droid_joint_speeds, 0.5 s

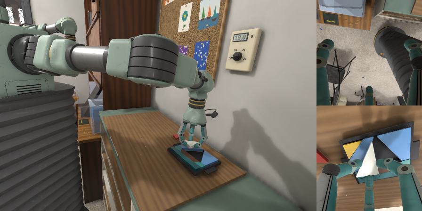R joints 71 98 -84 91 -115 92 -45, 291 -646 70, 0 0 -100, -98 -20 0, 33, tips 0 -25 147, 21 12 146, -21 12 147. L joints 110 40 -83 113 -114 128 -60, 417 175 296, 0 0 -100, 0 -100 0, 142, tips 0 82 147, 71 -41 147, -71 -41 147. Torso joints 395. Base. Camera -256 -720 374, 88 37 -29, 41 -91 8

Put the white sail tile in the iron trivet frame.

[-0.01, 0.00, 0.01, -0.01, 0.00, 0.00, -0.04, 0.87, 0.000, 0.002, -0.001, 0.000, 0.000, 0.000, -0.002, -0.001, 0.001, 0.00, 0.00, 0.00, 0.00, 0.00, 0.00, 0.00, 0.00, 0.000, 0.000, 0.000, 0.000, 0.000, 0.000, 0.000, 0.000, 0.000, 0.000, 0.000, 0.000, 0.000]
